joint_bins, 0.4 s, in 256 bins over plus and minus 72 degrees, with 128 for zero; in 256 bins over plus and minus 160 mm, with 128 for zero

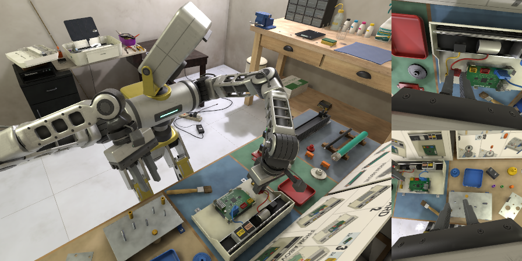R joints 139 65 -96 124 -72 90 48, 371 -221 1038, 46 11 -88, 24 -97 0, 30. L joints 117 11 -117 66 -52 92 37, 493 79 904, -18 5 -98, -16 -99 -2, 15. Torso joints 256. Base. Camera 741 -373 1503, -61 49 -62, 61 79 1

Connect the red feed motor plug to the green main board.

128 128 128 128 128 128 128 69 147 137 123 175 98 87 170 0 128 128 128 128
